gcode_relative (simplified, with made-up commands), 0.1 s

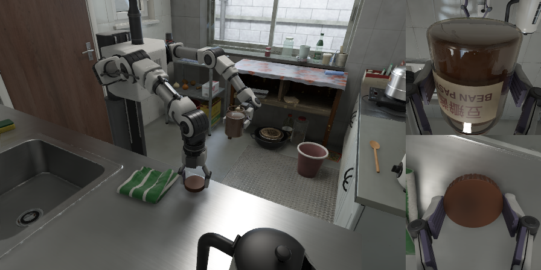R 686 -492 26, 0 0 -100, 96 29 0, 68. L 679 -147 88, -1 -100 0, 100 -1 0, 80. Camera 1020 -1051 582, -41 76 -50, 88 48 1

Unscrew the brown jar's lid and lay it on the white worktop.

T1 G91 G1 X-0.2 Y-1.0 Z-1.9 A0.0 B0.0 C0.0 S58.1
T2 G91 G1 X0.0 Y0.0 Z0.0 A0.0 B0.0 C0.0 S69.8
